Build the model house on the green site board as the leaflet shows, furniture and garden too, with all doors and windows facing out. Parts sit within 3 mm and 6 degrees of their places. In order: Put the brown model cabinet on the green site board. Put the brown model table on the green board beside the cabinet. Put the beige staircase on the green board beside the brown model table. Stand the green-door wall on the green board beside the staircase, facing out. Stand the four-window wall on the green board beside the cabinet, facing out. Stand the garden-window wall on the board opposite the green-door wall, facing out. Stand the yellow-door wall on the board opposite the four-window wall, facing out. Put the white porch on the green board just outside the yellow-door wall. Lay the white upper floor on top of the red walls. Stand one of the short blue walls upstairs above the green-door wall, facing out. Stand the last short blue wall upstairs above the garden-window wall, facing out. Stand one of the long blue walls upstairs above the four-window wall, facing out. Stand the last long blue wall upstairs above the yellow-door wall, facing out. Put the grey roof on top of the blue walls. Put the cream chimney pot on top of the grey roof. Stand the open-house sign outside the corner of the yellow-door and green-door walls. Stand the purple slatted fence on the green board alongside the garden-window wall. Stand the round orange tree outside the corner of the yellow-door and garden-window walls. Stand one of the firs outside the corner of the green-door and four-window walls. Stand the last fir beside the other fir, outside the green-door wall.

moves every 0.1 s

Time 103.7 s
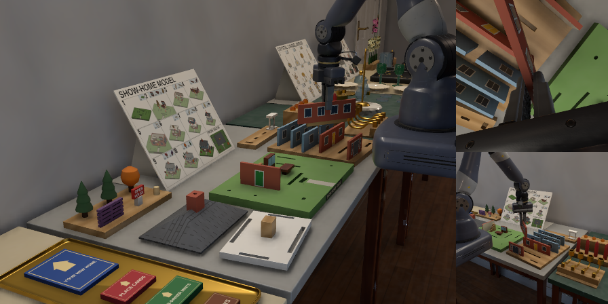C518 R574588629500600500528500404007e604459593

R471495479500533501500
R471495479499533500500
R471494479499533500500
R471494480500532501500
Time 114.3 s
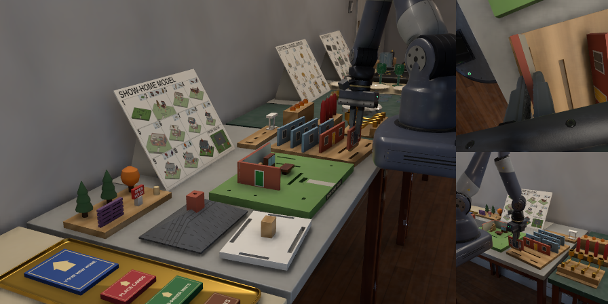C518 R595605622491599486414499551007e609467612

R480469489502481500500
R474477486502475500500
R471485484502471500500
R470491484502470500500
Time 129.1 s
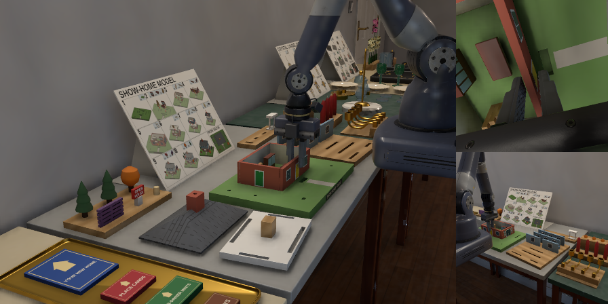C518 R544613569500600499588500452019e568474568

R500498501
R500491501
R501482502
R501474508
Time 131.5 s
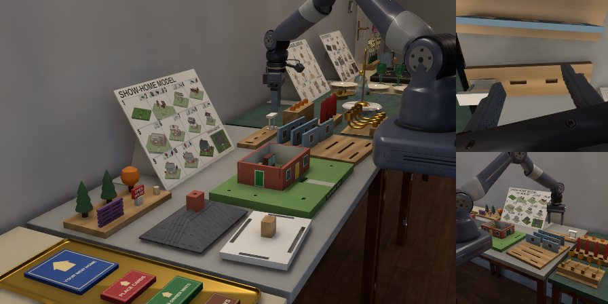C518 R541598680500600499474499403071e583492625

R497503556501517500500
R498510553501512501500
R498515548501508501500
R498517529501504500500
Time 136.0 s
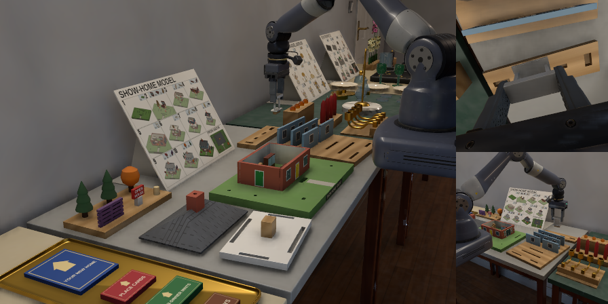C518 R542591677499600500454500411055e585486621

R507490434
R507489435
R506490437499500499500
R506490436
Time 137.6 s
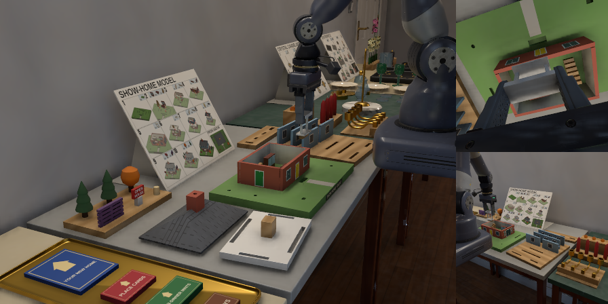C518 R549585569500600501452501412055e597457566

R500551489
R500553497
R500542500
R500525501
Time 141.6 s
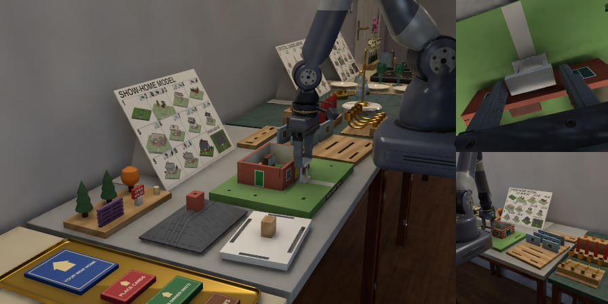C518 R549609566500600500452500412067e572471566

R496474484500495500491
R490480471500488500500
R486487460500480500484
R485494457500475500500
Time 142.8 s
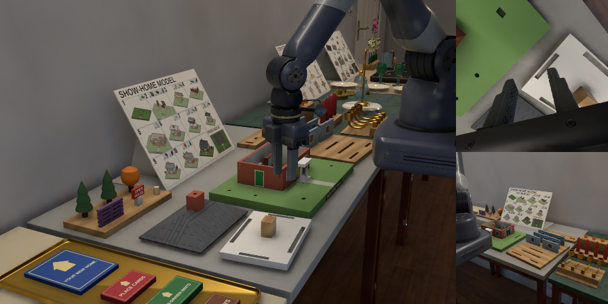C518 R530602516500600499559499419039e574473538

R487501460500471501500
R486502459499471500500
R486504459499472500500
R486509459499477500500
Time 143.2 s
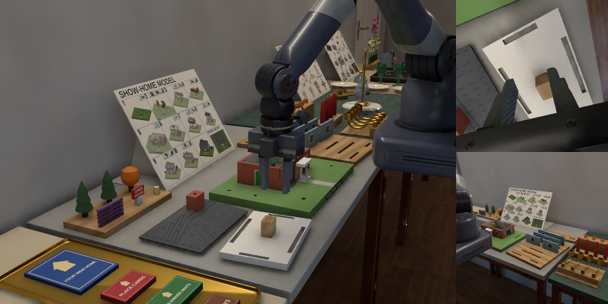C518 R524603500500600499585499448039e571480529

R487514462500483500500
R491517474500490501500
R496517488499496501500
R499510497
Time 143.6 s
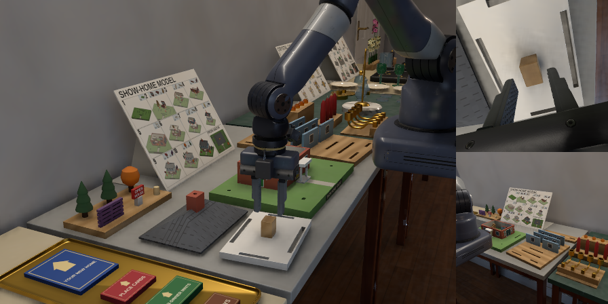C518 R520611488500600499593499463039e567489521

hold
hold
R501499501500500500500
R501500501
R501506501
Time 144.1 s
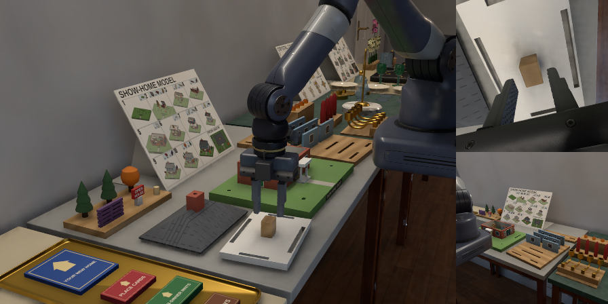C518 R520611488500600499593499463039e567490521

R501513501
R500517500
R500518500500500500492
R501515501
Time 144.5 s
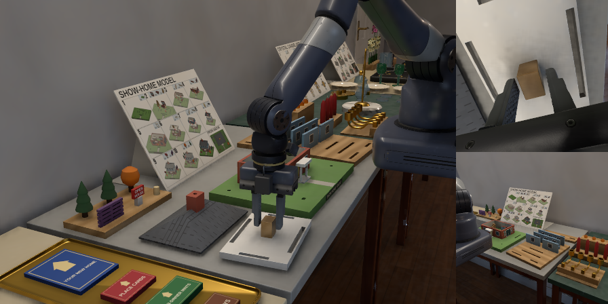C518 R520619488501600499593499463032e564495519

R501509501
R501504501
hold
hold
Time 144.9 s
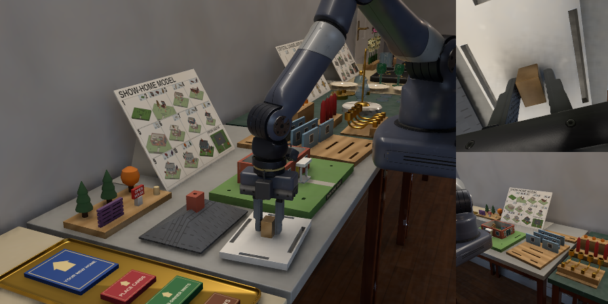C518 R520621488500600499593499463031e563497519

R500499500500500501469
hold
hold
hold
hold
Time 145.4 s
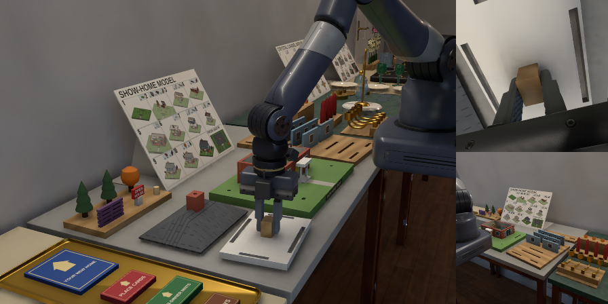C518 R520621488500600499593500463024e564496519

hold
R501491501
R501480501
R501464504
R502453509
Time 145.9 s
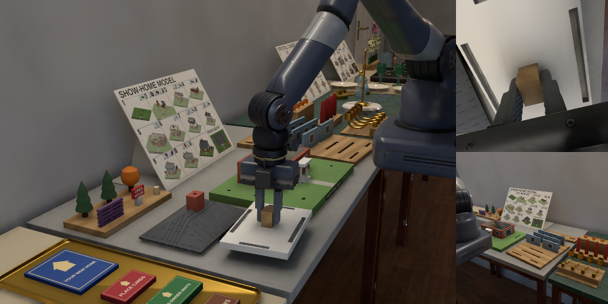C518 R520613488500600499593500463024e566491521

R503453525500501500500
R505461541500502499500
R506473552500502499500
R507482559500502500500
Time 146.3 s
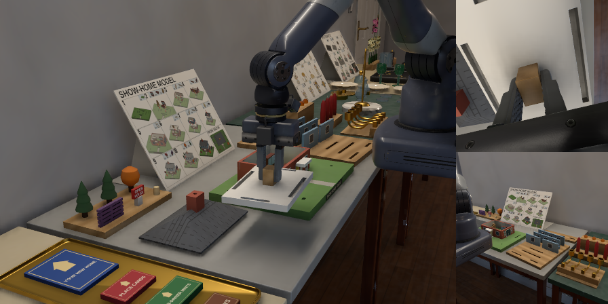C518 R522596504500600499592500461024e573476533

R507489562500503500500
R507492562501503500500
R507494562501503500500
R507494563501503500500
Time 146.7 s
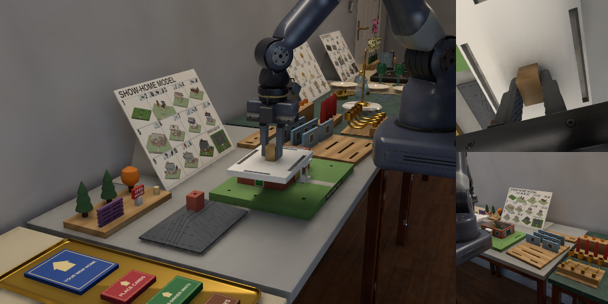C518 R525592531500600499590500457024e577469548

R507493563500503500500
R508493564500503500500
R508496563
R507499562501502500500
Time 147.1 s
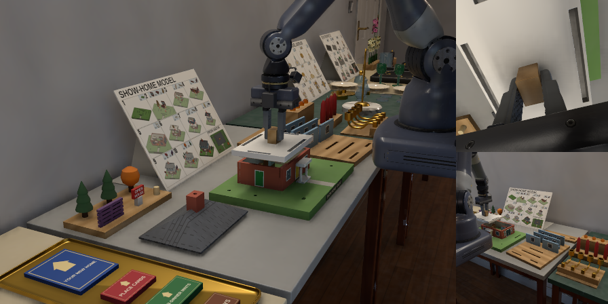C518 R528590558500600498589499454024e580465562

R506507553501502500500
R505514541
R503518524
R501516509
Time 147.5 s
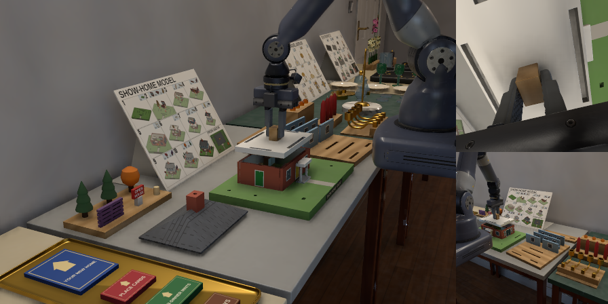C518 R531595576500600499588500452024e577467571

R501510502
hold
hold
hold
R500500500
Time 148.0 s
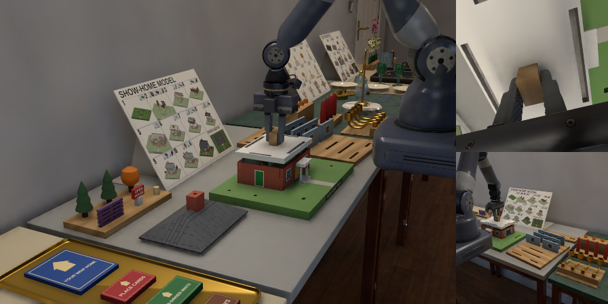C518 R531598576500600499588500452024e575468571

R500503500
R501504500
R501504500
R501504500
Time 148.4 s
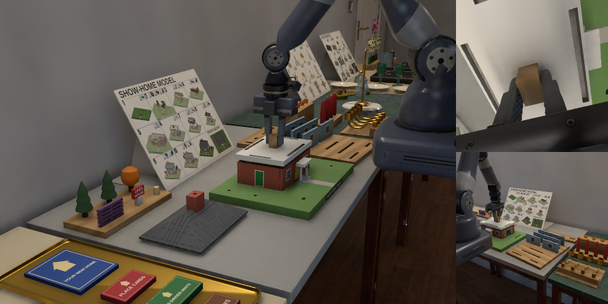C518 R531600576500600499588500452024e574469571

R501505500
R501504500
hold
hold
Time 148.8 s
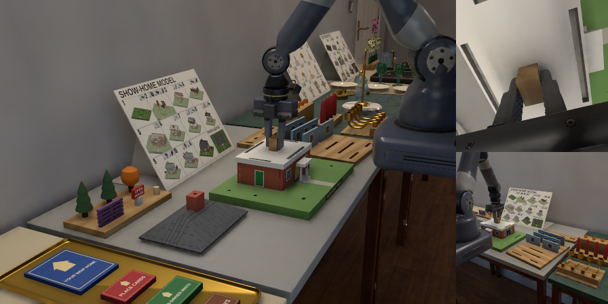C518 R531602576500600499588500452024e573470571

R501500500500500500514
R501501500500500500511
hold
R501499501
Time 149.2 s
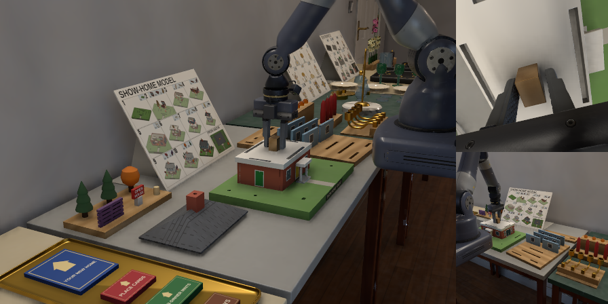C518 R531602576500600499588500452035e572471571

hold
R501495501
R501490500
R501480500
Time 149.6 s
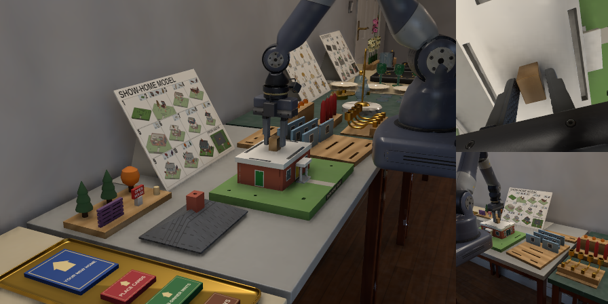C518 R531600576500600499588500452035e574469571

R501471500
R501470500
R501478500
R501488501
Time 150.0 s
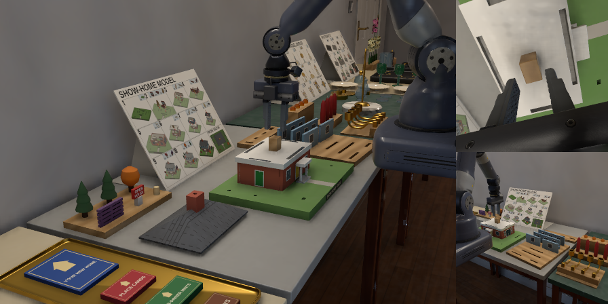C518 R531589576500600499588500452035e582464570

hold
hold
hold
B500504500
B501513500
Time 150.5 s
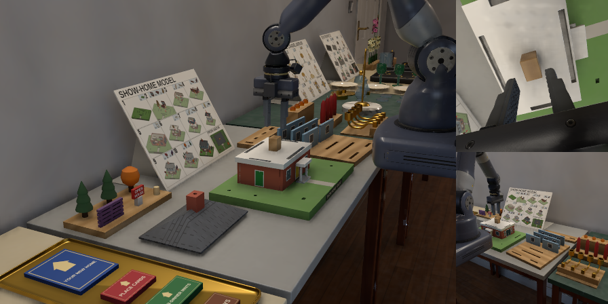C518 R531588576500600499588500452035e583463569

B503527500
B504539501
B504549501
B505556501
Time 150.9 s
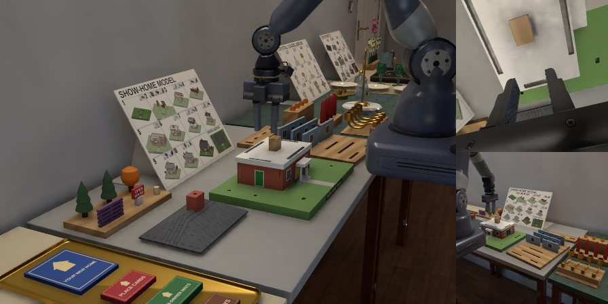C518 R522588562500600499588500452035e574463556

B505560501
B505562501
B505560501
B505554501
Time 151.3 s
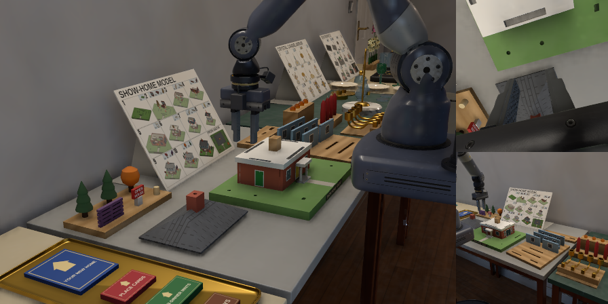C518 R508588539500600499588500453035e560463533

B504546500
B503535500
B502524501
B501511501
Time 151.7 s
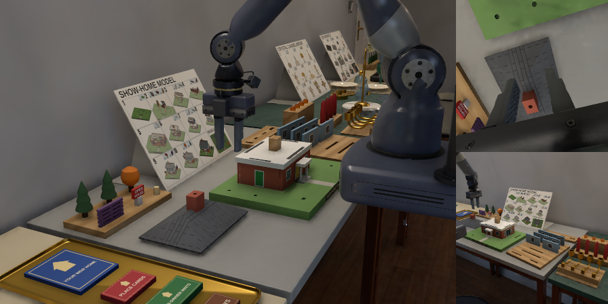C518 R499588525500600499588500453035e552463520

hold
hold
hold
hold
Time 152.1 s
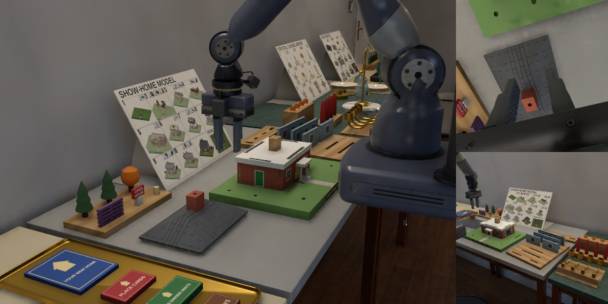C518 R499588525500600499588500453035e551463519

R502492503
R505485508
R513485522
R521489538500501500496
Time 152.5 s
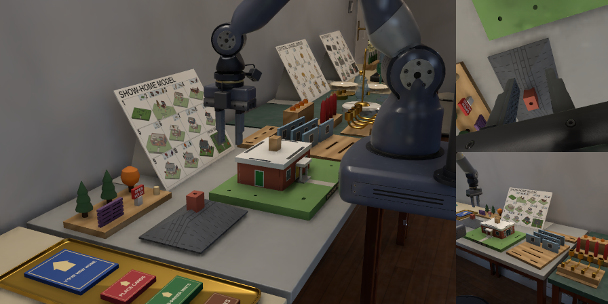C518 R501583529500600499588500453035e556461520

R527496550
R530502554500501500496
R532506556
R531507556501501500496
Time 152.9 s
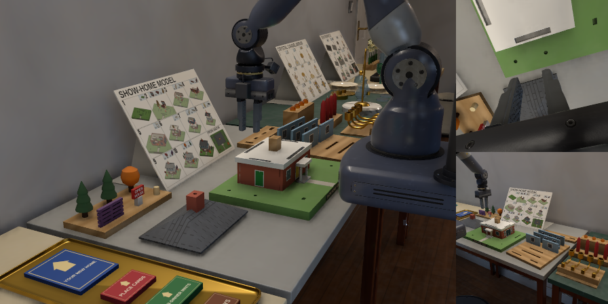C518 R514583552499600498588500452028e562459530

R530508556
R531508556501502499500
R530508556
R530508556501501500500
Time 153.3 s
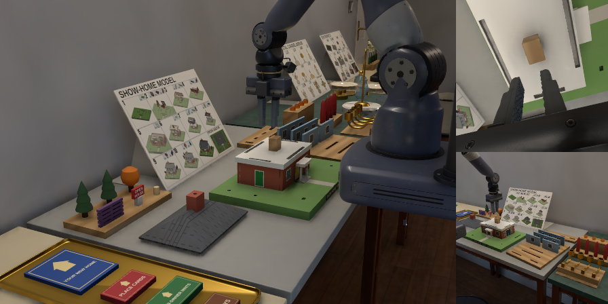C518 R526586573499600499586500450024e565461542

R531508557501501500500
R531508557501502500500
R531509557
R531509557501501499500
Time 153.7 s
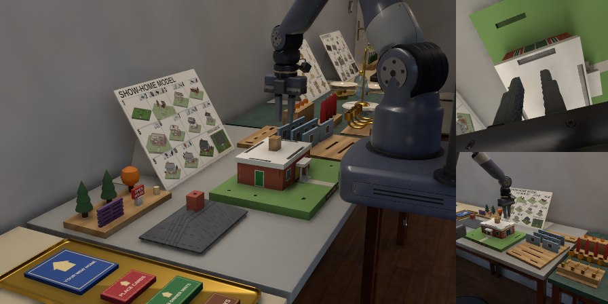C518 R541590600499600499585501448024e570466556

R530508557501501499500
R529508556501502500500
R530510556
R530512555500501499500
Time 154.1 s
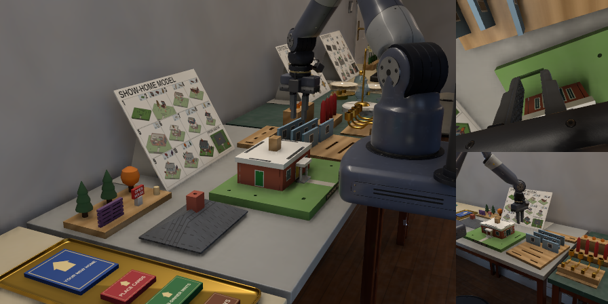C518 R553594622499600499584501446024e575475571

R527517551500501499500
R523522543
R516523528
R507519512
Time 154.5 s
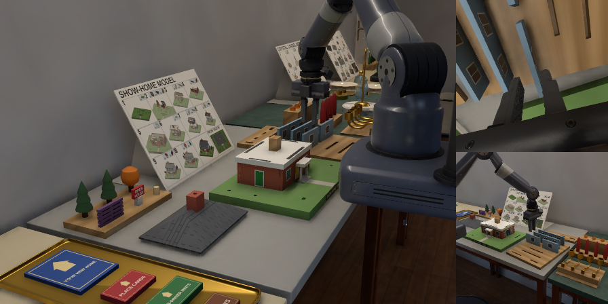C518 R564602642499600498584500445024e580487584

R501510503
hold
hold
hold
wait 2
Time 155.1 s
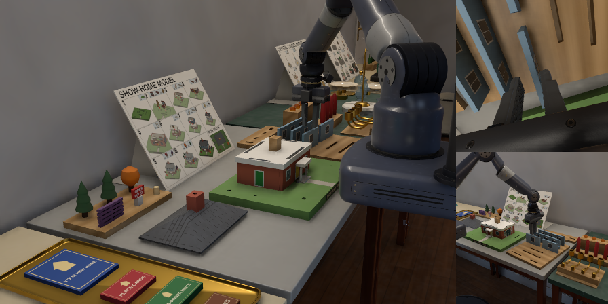C518 R565606644500600499584500445024e579489585

R499500498
hold
R500499498
hold
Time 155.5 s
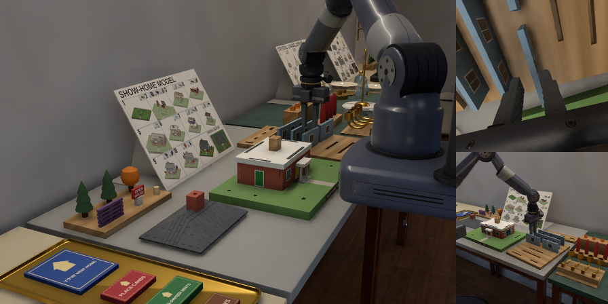C518 R565606643500600499584500445024e579488585

hold
R501505499
R502512499
R503516499
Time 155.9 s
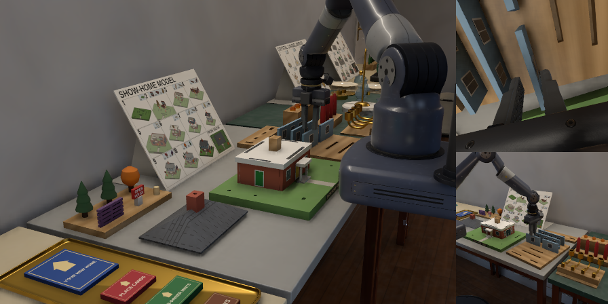C518 R565608643500600499584500445024e579490586

R502516500501500500491
R501513499
R500508499
R500503499
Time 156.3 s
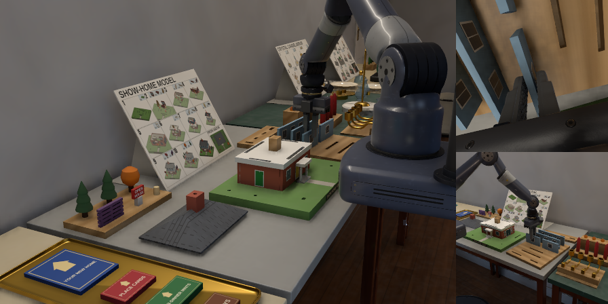C518 R566614643500600500584500445015e579493588

hold
hold
R500499499500500500485
hold
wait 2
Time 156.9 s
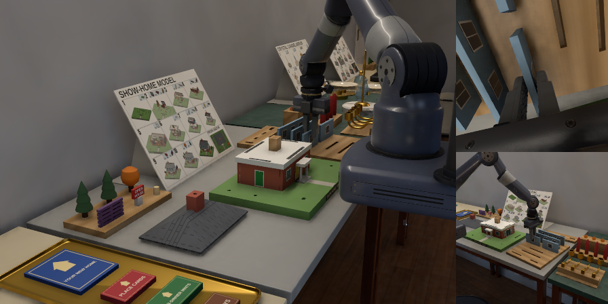C518 R566614643500600500584500445011e579493588

hold
hold
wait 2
R500495500
R500488499
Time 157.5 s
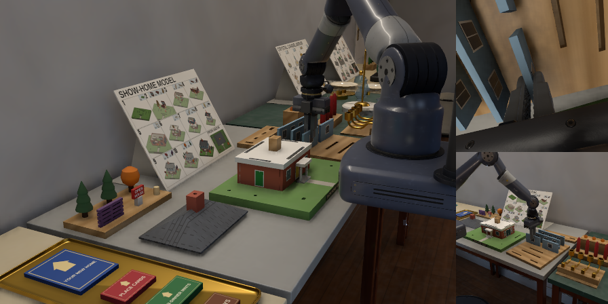C518 R566614643500600500584500445007e579493588

R500475499500501500500
R499464496500502500500
R493457485500506500500
R487456473500510500500
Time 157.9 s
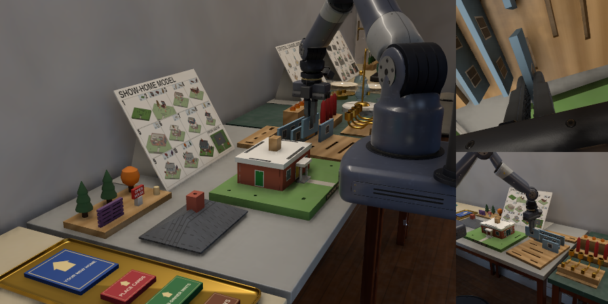C518 R564600641500600500581500442007e579483581

R482464463500515500500
R480474458499520500500
R478482456499522500500
R478486456499523500500
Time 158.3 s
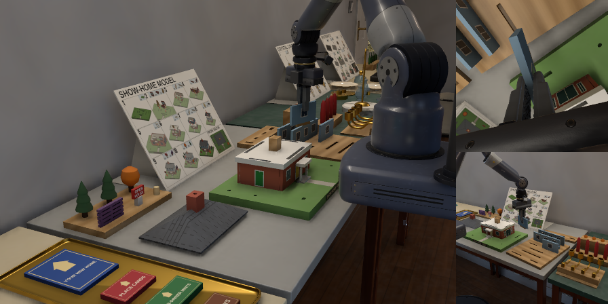C518 R555587624500600500562500422007e577471566

R477488455500523500500
R478488455500523501500
R478488456499523501500
R478488455499523500500
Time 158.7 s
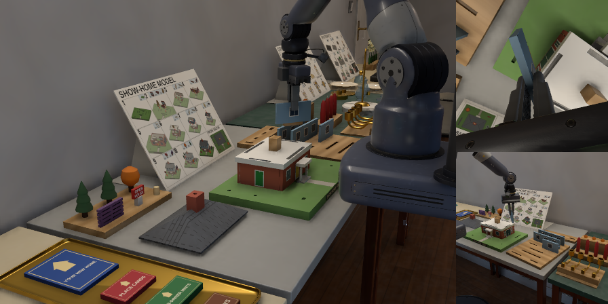C518 R545582604499600500531500405007e574463553

R477489455499523500500
R477489455500523500500
R478489456500523500500
R478489456499523501500
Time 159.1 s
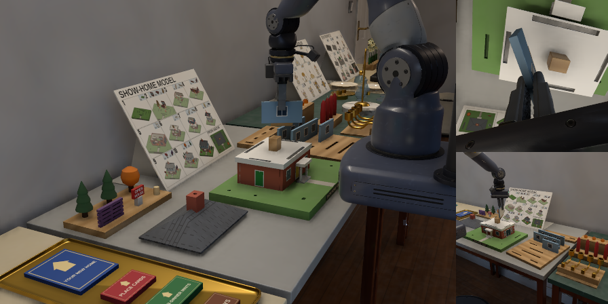C518 R535578585500600501497501400007e573458540

R478490456499523501500
R477493456499523500500
R476500455499521500500
R478509457500517501500
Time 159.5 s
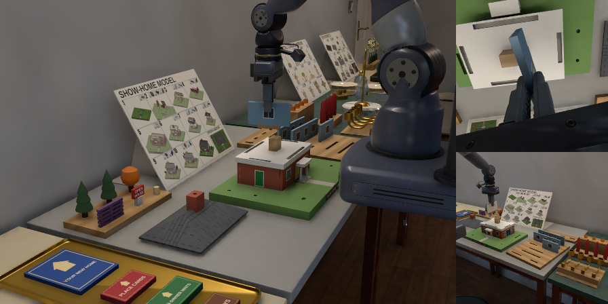C518 R524575565500600500463500407007e572456531

R484523468500512501500
R490534480499507500500
R495532492499503500500
R498523498
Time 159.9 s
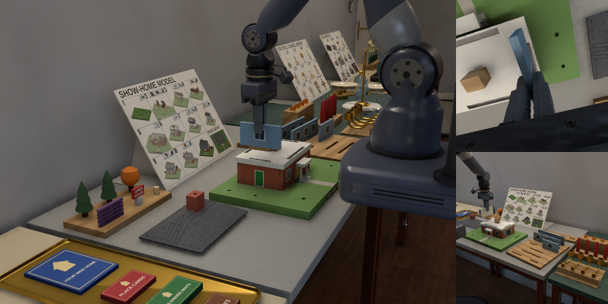C518 R519587555500600500452500412007e562460532

R501511500
hold
R501500500
hold
hold
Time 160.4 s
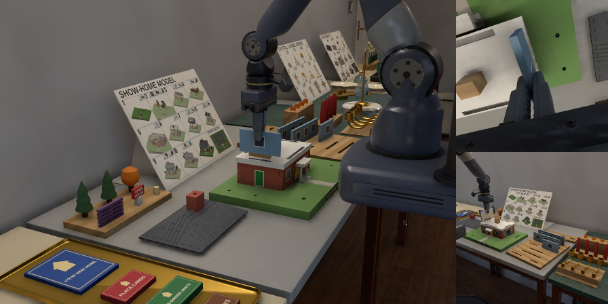C518 R519590555500600500452500412007e560461533

hold
R501499501
hold
R501500501
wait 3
R501500500
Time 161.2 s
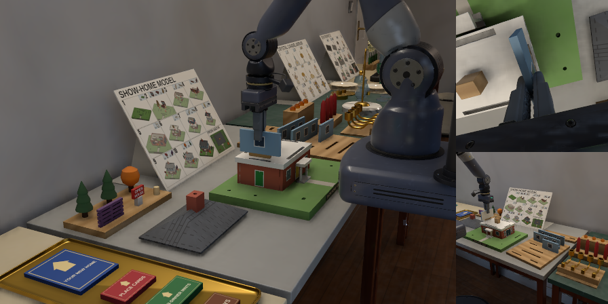C518 R519590556500600500452500412007e560461534

R501503500
R501505501
R501505501
R500504500
